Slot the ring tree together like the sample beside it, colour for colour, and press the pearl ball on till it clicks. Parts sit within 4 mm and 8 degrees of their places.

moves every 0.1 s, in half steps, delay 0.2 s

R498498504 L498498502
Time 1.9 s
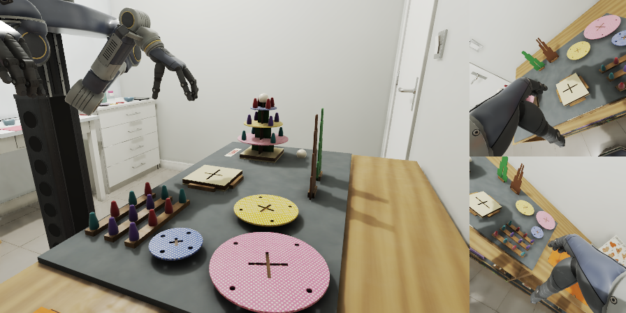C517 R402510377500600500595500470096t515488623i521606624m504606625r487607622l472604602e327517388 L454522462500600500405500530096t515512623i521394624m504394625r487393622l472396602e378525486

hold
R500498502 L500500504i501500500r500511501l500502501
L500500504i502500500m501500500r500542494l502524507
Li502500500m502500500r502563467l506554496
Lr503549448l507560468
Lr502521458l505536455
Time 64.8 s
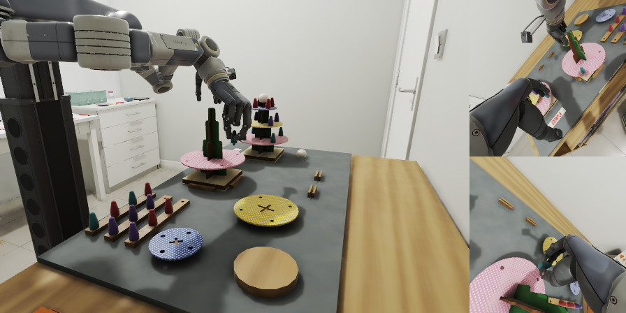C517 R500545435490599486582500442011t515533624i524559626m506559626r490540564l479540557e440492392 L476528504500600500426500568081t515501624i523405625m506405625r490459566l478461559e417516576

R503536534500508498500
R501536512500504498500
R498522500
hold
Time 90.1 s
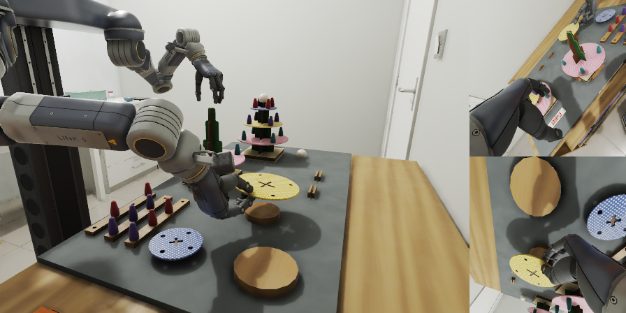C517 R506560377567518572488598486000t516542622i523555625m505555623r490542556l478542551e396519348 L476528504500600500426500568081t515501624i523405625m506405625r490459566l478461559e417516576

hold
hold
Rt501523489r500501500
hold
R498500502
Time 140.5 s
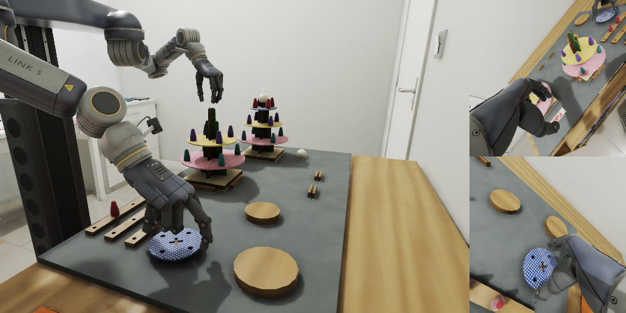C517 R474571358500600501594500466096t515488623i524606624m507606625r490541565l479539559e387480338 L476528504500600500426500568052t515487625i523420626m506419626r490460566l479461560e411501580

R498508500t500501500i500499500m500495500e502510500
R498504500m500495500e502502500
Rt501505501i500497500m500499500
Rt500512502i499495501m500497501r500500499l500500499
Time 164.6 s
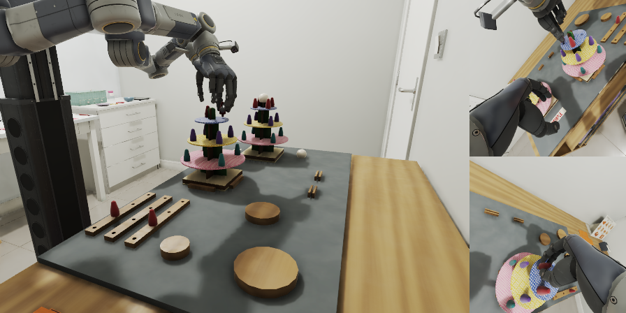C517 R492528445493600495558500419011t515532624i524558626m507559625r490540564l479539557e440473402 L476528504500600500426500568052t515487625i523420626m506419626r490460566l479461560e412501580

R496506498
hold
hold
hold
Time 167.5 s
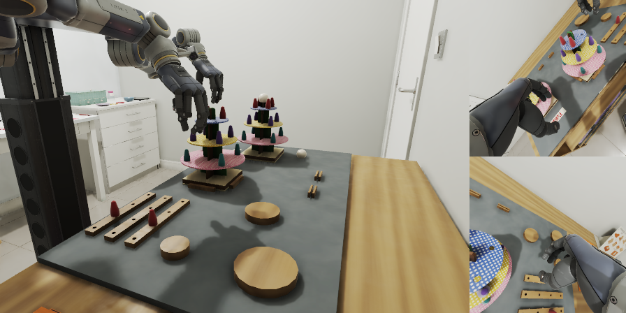C517 R473535408498600497577500437023t515528624i524566626m507566625r490540566l479539560e418471357 L476528504500600500426500568052t515487625i523420626m506419626r490460566l479461560e411501580

R455556418504482498500e395524441
R457560420504482498500e396524455
R461566424502484500500e405530465
R469566443502488500500e430532478
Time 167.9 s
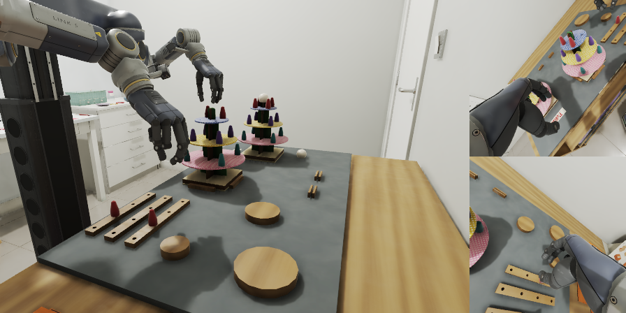C517 R464548389499600499586500449023t515528624i524566626m507566625r490540566l479539560e396476341 L476528504500600500426500568052t515487625i523420626m506419626r490460566l479461560e411501580

R483558468500492498500e463534489
R493540487500496498500e488526497
R498518498500498500500
hold
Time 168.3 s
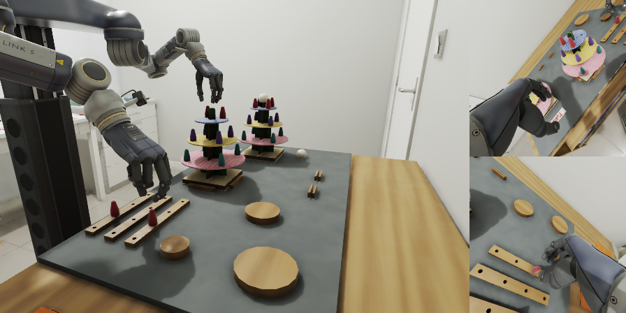C517 R458562377500600500591500458023t515528624i524566626m507566625r490540566l479539560e381483336 L476528504500600500426500568052t515487625i523420626m506419626r490460566l479461560e411501580

R498498500
hold
R498504500
R498516500
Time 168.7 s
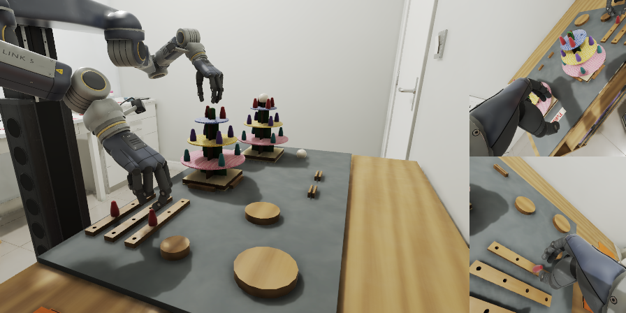C517 R458564377500600500591501459023t515528624i524566626m507566625r490540566l479539560e380484336 L476528504500600500426500568052t515487625i523420626m506419626r490460566l479461560e412501580

R500526500498502498500
R500532500
R498530500500500500500t500505500i500494500m500495500
R498522500
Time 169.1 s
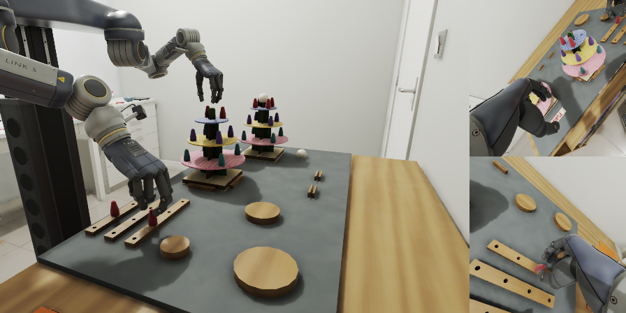C517 R458568376500600500591499458023t515528624i524566626m507566625r490540566l479539560e381488336 L476528504500600500426500568052t515487625i523420626m506419626r490460566l479461560e412501580

R498512500t500505500i500493500m500495500
Rt500505500i499493500m500495500
Rt500499500i499493500m500495500
R498500500i500498499m500494500
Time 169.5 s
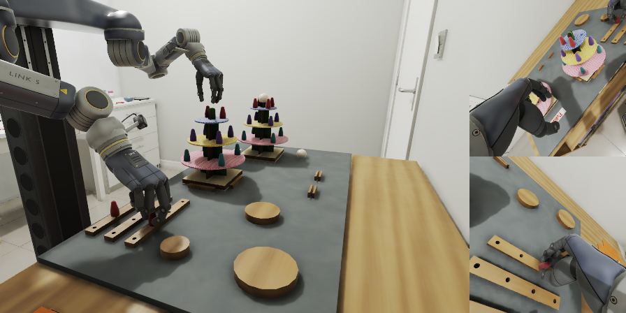C517 R458572376500600500591500458012t515533625i524559626m507560625r490540566l479539560e381492336 L476528504500600500426500568052t515487625i523420626m506419626r490460566l479461560e411501580

Rt501504499i500496498m500499499
Rt501506499r500500499l500500499
Rr500501498l500500498
hold
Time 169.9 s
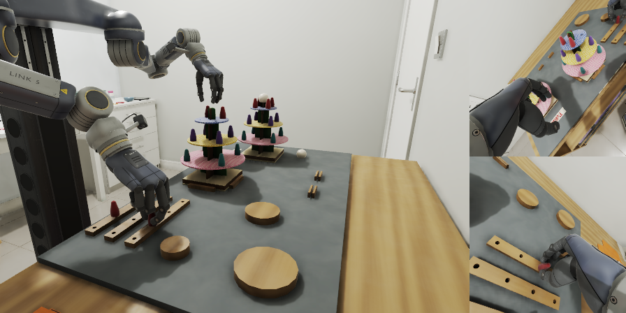C517 R458572376500600500591500458010t515531625i525557626m507557625r490540566l479539560e381492336 L476528504500600500426500568052t515487625i523420626m506419626r490460566l479461560e412501580

hold
R498500502
hold
hold
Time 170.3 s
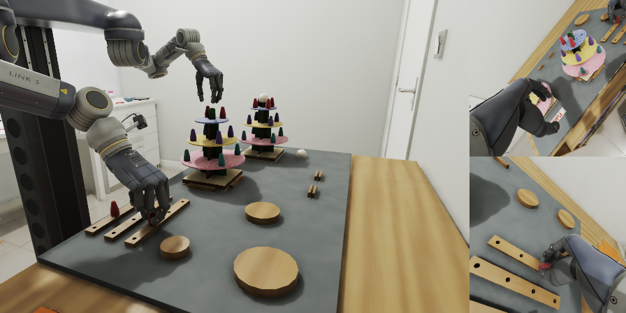C517 R458572376500600500591500458010t515532625i525557626m507558625r490541564l478539558e381492336 L476528504500600500426500568052t515487625i523420626m506419626r490460566l479461560e412501580

hold
R500482502e504484500
R501462506500498500500e506468499
R512442525500492500500e518456504
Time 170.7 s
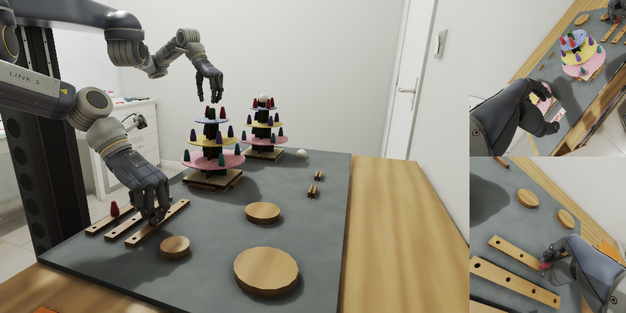C517 R458572377500600500591500458010t515533625i525557626m507558625r490541564l478539558e381492336 L476528504500600500426500568052t515487625i523420626m506419626r490460566l479461560e412501580

R522430548500486500500e537454511
R530426565500482500500e547454514
R536426573500482500500e556458521
R537428578500480500500e558458525
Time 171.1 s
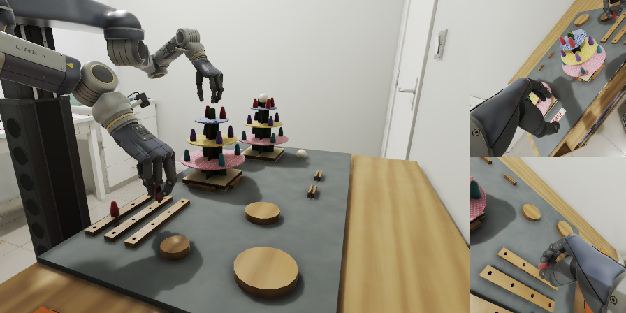C517 R461561382500600500593500463010t515532625i525557626m507558625r490541564l478539558e385483337 L476528504500600500426500568052t515487625i523420626m506419626r490460566l479461560e411501580

R537432580500478500500e558462529
R539434580500476500500e557468533
R539434580500476500500e555472535
R539434580502476500500e553472539
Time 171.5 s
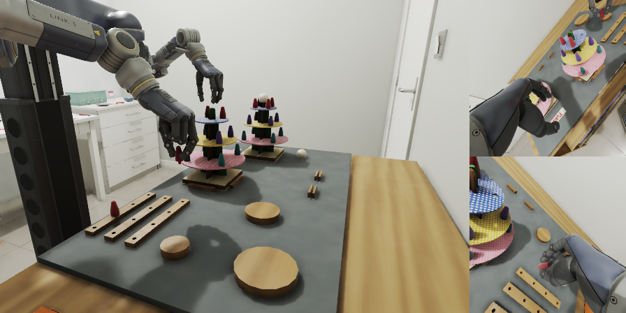C517 R469546399500600500597500478010t515532625i525557626m507558625r490541564l478539558e398474343 L476528504500600500426500568052t515487625i523420626m506419626r490460566l479461560e412501580

R539436582502478500500
R541438584500480498500
R539444582500480498500e554486551
R536458573500484500500e546488546
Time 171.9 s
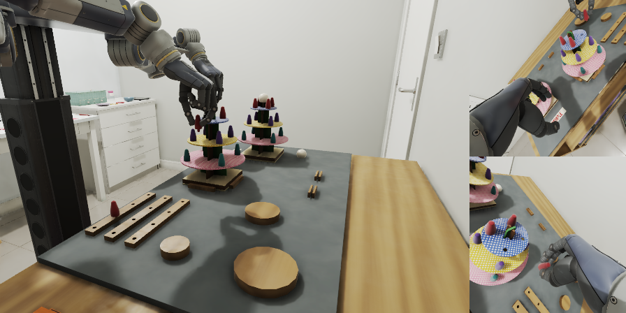C517 R479530419499600500600501497010t515532625i525557626m507558625r490541564l478539558e410468351 L476528504500600500426500568052t515487625i523420626m506419626r490460566l479461560e411501580

R527476559500488500500e540498542
R515500535e526506524
R505520512502496498500e511510509
R500518502e504510500
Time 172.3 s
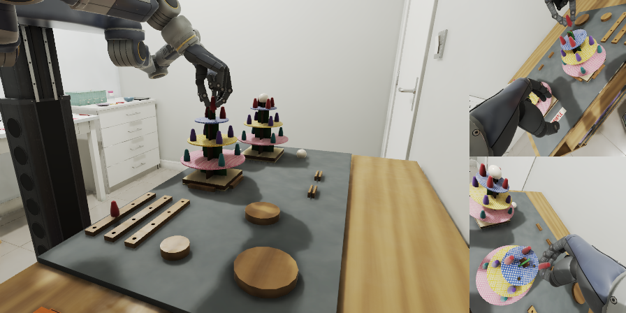C517 R487523434499600499600501509010t515532625i525557626m507558625r490541564l478539558e421466362 L476528504500600500426500568052t515487625i523420626m506419626r490460566l479461560e411501580

hold
hold
hold
R498506498
R498512498
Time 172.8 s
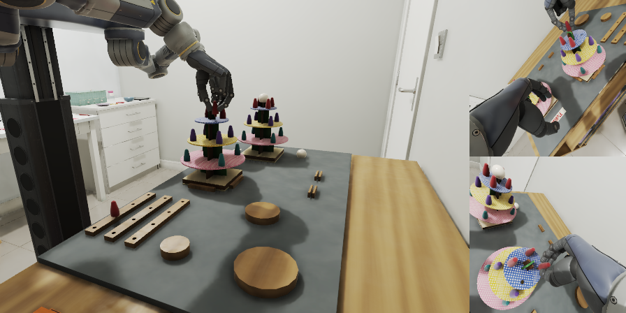C517 R487526435500600500600500510010t515532625i525557626m507558625r490541564l478539558e422467363 L476528504500600500426500568052t515487625i523420626m506419626r490460566l479461560e411501580

R498514498
R498512498
R498512498
R496512500
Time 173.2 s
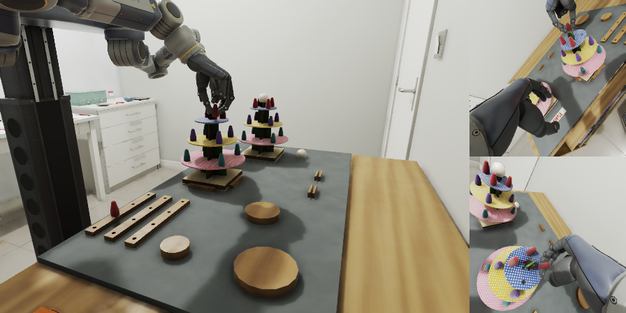C517 R487528435500600500600500510010t515532625i525557626m507558625r490541564l478539558e422469363 L476528504500600500426500568052t515487625i523420626m506419626r490460566l479461560e411501580

hold
hold
R498498498
hold
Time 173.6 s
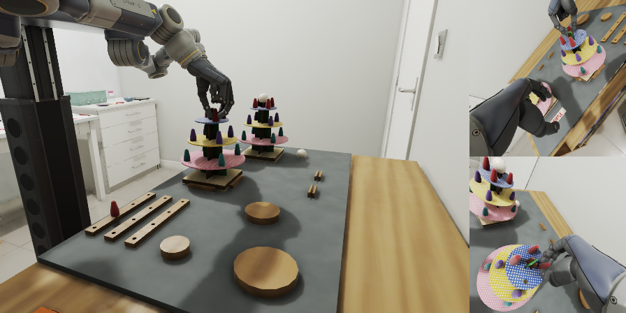C517 R487530435500600500600500510010t515532625i525557626m507558625r490541564l478539558e423470363 L476528504500600500426500568052t515487625i523420626m506419626r490460566l479461560e411501580

hold
hold
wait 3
Rt501502500i499498500
Rt499500500i500499500m500499500
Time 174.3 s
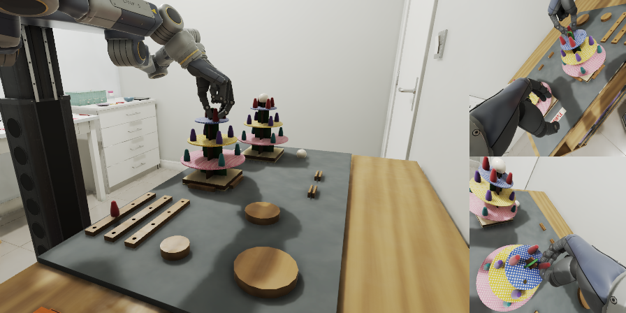C517 R487530435500600500600500510010t515532625i525557626m507558625r490541564l478539558e423470363 L476528504500600500426500568052t515487625i523420626m506419626r490460566l479461560e411501580

Rt500499500i500501500m500502500
Rt500497500i500503500m500503500
Rt500496500i500505500m500505500
Rt500495499i500508499m500506500r500500501l500500501
